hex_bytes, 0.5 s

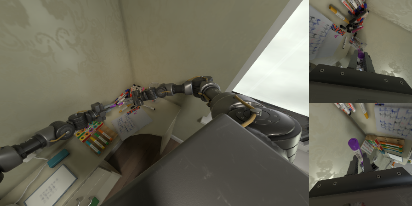R -208 574 495, -92 40 -3, 30 64 -71, 15. L -291 552 439, 54 35 77, -1 -91 42, 17. Base. Camera 758, 0 76 65, 100 0 0

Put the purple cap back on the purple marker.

68D80D922800800800FFB800800800800800800FFF800800800
